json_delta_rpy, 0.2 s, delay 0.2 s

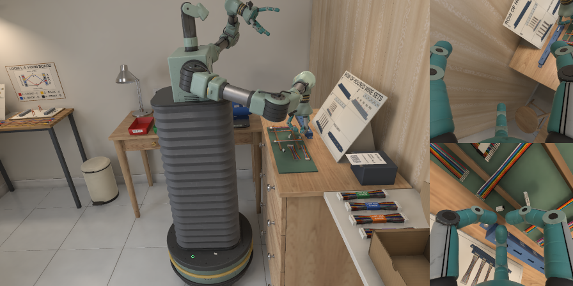R 509 -141 988, -4 -2 -100, -24 97 -2, 15, tips 0 -16 133, 13 8 133, -13 7 132. L 408 247 1429, 77 -40 -49, -56 -79 -25, 142, tips 0 82 147, 71 -41 147, -71 -41 147. Base. Camera 228 -1411 1588, -9 89 -45, 99 5 -9

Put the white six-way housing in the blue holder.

{"right": {"position": {"x": -0.3, "y": -0.9, "z": -0.2}, "rotation": {"roll": -1.0, "pitch": -0.7, "yaw": -15.9}}}
